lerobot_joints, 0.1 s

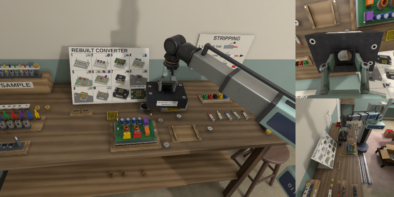R joints 53 98 134 133 0 -98 42, 481 -578 182, 0 -1 -100, 100 -10 0, 55. Torso joints 660. Base. Camera 742 155 753, -18 -74 -64, -98 15 9
{"j1.pos": 53.2, "j2.pos": 97.8, "j3.pos": 133.9, "j4.pos": 132.7, "j5.pos": -0.4, "j6.pos": -97.6, "j7.pos": 42.5, "grip.pos": 57, "t1.pos": 660.2, "forward.pos": 0.0, "left.pos": 0.0, "turn_left.pos": 0.0}

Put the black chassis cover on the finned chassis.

{"j1.pos": 47.3, "j2.pos": 98.7, "j3.pos": 130.1, "j4.pos": 128.9, "j5.pos": -0.2, "j6.pos": -98.5, "j7.pos": 45.9, "grip.pos": 47, "t1.pos": 660.3, "forward.pos": 0.3, "left.pos": 0.0, "turn_left.pos": 0.0}
